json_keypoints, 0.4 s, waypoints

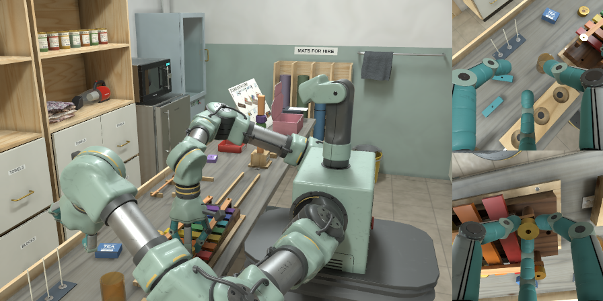R 354 143 93, 0 0 -100, 65 76 0, 20, tips 0 -18 146, 16 9 145, -15 9 146. L 459 402 271, 53 -52 -67, -37 -85 37, 46, tips 0 31 146, 27 -16 146, -26 -15 147. Base. Camera -51 1041 665, 31 -90 -30, -95 -32 -1
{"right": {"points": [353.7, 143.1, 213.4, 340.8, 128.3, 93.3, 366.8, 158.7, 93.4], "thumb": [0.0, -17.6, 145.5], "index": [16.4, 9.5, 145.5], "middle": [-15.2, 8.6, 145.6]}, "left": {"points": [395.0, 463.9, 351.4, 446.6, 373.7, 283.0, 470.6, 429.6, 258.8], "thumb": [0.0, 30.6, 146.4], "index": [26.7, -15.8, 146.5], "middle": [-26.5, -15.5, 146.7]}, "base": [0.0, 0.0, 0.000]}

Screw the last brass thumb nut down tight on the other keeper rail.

{"right": {"points": [353.2, 143.1, 212.0, 342.2, 137.4, 92.0, 364.4, 149.3, 92.0], "thumb": [1.0, -6.9, 140.1], "index": [1.5, 0.5, 137.4], "middle": [-2.4, 2.9, 138.9]}, "left": {"points": [395.2, 464.1, 351.4, 446.6, 373.9, 282.9, 470.7, 429.8, 258.7], "thumb": [0.0, 30.8, 146.5], "index": [26.0, -15.8, 146.3], "middle": [-26.5, -15.7, 146.6]}, "base": [0.0, 0.1, 0.000]}
